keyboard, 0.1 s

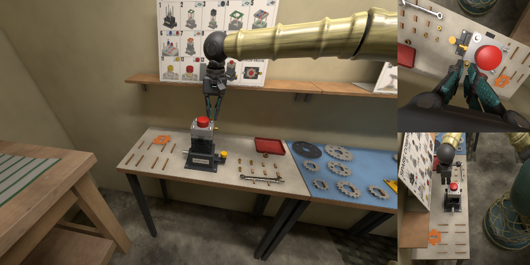R 55 282 538, -1 100 0, -99 -1 10, 12. Camera 509, 0 57 82, 100 0 0

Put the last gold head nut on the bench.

> d1 r7 x12
